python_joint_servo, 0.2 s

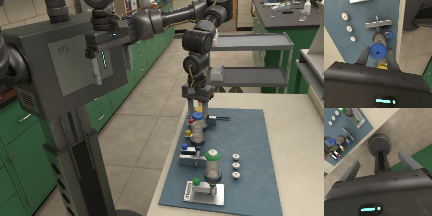R joints 135 8 -85 124 -69 42 -144, 314 -34 494, 0 0 -100, 0 -100 0, 110. L joints 104 44 -117 136 -71 -5 -87, 381 285 222, 1 0 -100, -100 -9 -1, 46. Torso joints 845. Camera 873 -485 738, -58 67 -46, 78 62 -9
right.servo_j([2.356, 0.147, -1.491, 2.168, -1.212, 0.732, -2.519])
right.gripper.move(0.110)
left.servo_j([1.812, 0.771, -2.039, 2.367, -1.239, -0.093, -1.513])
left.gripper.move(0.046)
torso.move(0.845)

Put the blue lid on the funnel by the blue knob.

right.servo_j([2.356, 0.146, -1.490, 2.168, -1.212, 0.732, -2.519])
left.servo_j([1.791, 0.760, -2.042, 2.374, -1.233, -0.113, -1.496])
left.gripper.move(0.036)
